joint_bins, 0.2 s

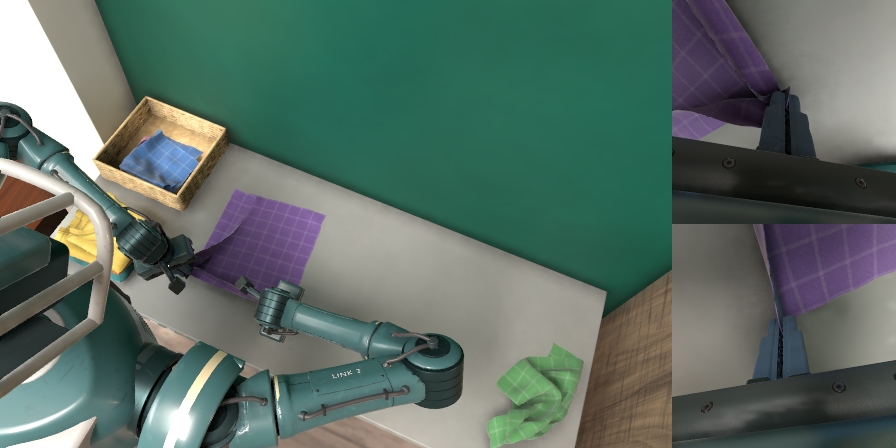R joints 89 57 -126 138 -139 64 4, 328 -197 806, 31 6 -95, 95 1 31, 2. L joints 85 26 -115 126 55 -69 154, 325 48 807, 21 -11 -97, -67 70 -22, 2. Torso joints 372. Base. Camera -15 -396 1911, 46 15 -88, 39 -92 5

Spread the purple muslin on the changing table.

128 128 128 128 128 128 128 0 132 127 124 128 129 131 105 0 128 128 128 128
